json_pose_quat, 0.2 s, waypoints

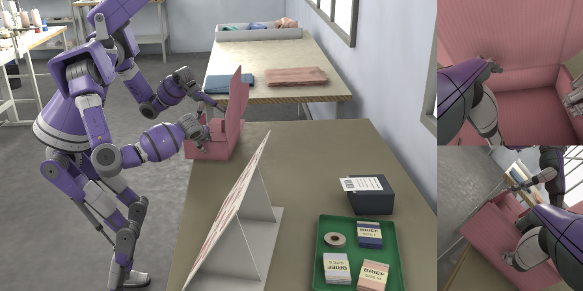R 444 -105 847, 21 26 -94, -1 96 27, 5, tips 16 42 122, 23 63 124, 6 61 125, -10 44 57. L 453 28 897, -2 -44 -90, -100 -5 4, 96, tips -17 8 116, 22 -128 108, 11 -136 105, -10 -131 103. Base. Camera 627 -1618 1579, -8 90 -43, 100 6 -5
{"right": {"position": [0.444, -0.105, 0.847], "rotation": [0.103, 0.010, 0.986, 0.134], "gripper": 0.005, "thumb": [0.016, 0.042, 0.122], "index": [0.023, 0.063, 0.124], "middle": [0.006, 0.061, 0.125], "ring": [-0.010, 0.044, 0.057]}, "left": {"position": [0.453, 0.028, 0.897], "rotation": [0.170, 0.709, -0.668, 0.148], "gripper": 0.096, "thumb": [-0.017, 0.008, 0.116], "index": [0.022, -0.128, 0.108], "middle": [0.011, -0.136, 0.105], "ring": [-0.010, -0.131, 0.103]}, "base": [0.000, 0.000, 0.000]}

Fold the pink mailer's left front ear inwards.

{"right": {"position": [0.443, -0.106, 0.835], "rotation": [0.091, 0.012, 0.987, 0.130], "gripper": 0.000, "thumb": [0.016, 0.051, 0.119], "index": [0.023, 0.060, 0.124], "middle": [0.005, 0.057, 0.123], "ring": [-0.010, 0.044, 0.056]}, "left": {"position": [0.455, 0.028, 0.899], "rotation": [0.171, 0.709, -0.668, 0.148], "thumb": [-0.009, 0.013, 0.117], "index": [0.021, -0.125, 0.111], "middle": [0.009, -0.130, 0.110], "ring": [-0.011, -0.127, 0.108]}}
